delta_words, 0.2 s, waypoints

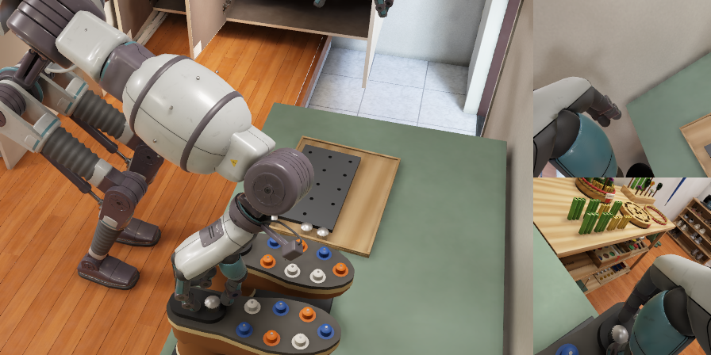R -91 855 619, 0 100 0, -98 1 -18, 17, tips 21 32 153, 23 84 155, 8 55 93. L 187 706 1304, 0 100 0, -97 0 26, 119, tips 22 14 152, 30 -130 154, 6 -130 154. Base. Camera 1052, 0 69 73, 100 0 0

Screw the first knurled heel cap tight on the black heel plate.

R up 1 near 1 tipnear 1 ccw 27 close 1t500500500i500500500m500499500 L left 1 tipaway 0 B500500500
